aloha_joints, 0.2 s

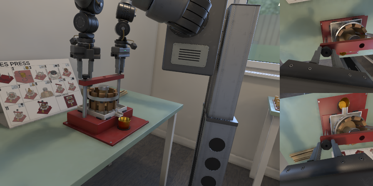R joints 118 7 -119 128 -54 8 -143, 383 -85 1010, 0 0 -100, 20 98 0, 32. L joints 110 20 -112 118 -68 9 150, 453 141 1009, 1 -1 -100, -60 -80 0, 32. Torso joints 776. Base. Camera 47 845 1174, 22 -94 -27, -96 -25 9
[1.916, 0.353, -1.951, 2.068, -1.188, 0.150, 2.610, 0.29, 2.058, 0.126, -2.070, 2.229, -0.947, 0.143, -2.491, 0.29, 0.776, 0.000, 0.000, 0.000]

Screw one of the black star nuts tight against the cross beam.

[1.926, 0.348, -1.978, 2.072, -1.156, 0.150, 2.134, 0.21, 2.049, 0.131, -2.062, 2.230, -0.956, 0.138, -2.022, 0.00, 0.776, 0.000, 0.000, 0.000]
